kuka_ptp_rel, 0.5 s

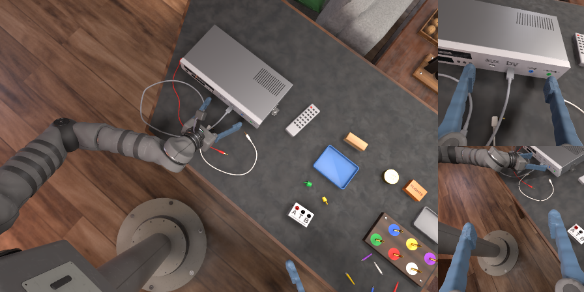R joints 15 58 23 134 -105 117 -51, 353 -258 333, 22 72 -66, 92 -38 -11, 124. L joints 41 27 -63 105 23 -89 -86, 646 99 66, 84 1 -54, 1 -100 0, 119. Camera 427 -64 947, 14 11 -98, 65 -76 1

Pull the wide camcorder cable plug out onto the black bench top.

L: PTP_REL {A1 1.16, A2 -0.99, A3 -1.53, A4 -6.07, A5 -2.28, A6 6.20, A7 -1.30}
L: GRIP(38.9)
